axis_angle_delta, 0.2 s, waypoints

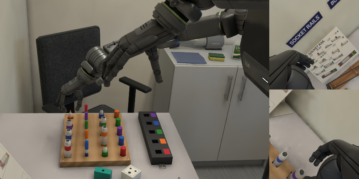R 665 -204 134, -1 0 -100, 99 13 0, 29, tips 13 19 104, 20 60 105, 5 60 105, -9 34 55, -17 33 50. L 529 266 465, 0 0 -100, -100 0 0, 81, tips 13 10 103, 18 -89 104, 3 -90 105, -11 -90 102, -24 -88 86. Base. Camera 621 836 720, -15 -89 -43, -99 13 7

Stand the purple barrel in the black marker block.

right position: 0.7 0.0 -2.3; rotation: 0.13 -0.97 -0.19 0.5; gripper: 3.0; thumb: 0.0 -0.1 0.0; index: 0.0 0.0 0.0; middle: 0.0 0.0 0.0; ring: 0.0 0.0 0.0; little: 0.0 -0.1 0.0
left position: 0.0 0.0 0.0
base: 0.0 0.0 0.0
